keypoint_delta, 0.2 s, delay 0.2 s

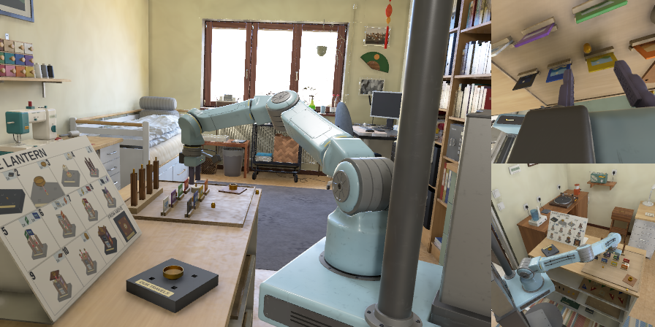R -167 328 1317, -1 100 0, 21 1 98, 55. Base. Camera 413, 1 19 98, 100 -4 0

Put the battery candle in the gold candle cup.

R506507582445496524481495512 B500500500
